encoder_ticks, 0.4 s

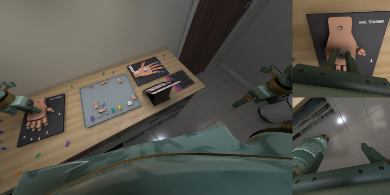R joints -47 56 57 124 115 -123 46, 236 -522 132, 0 0 -100, 0 -100 0, 110. L joints 58 70 -65 74 107 -89 -157, 455 544 46, 0 0 -100, -10 -99 0, 26. Torso joints 329. Base. Camera 134 -13 548, 48 -10 -87, -21 -98 0
1517,2682,2697,3454,3360,649,2575,110,2709,2840,1310,2886,3265,1031,258,26,329,0,0,2048

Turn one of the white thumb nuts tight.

1517,2682,2697,3454,3361,649,2575,110,2716,2842,1298,2887,3269,1035,639,41,329,0,0,2048
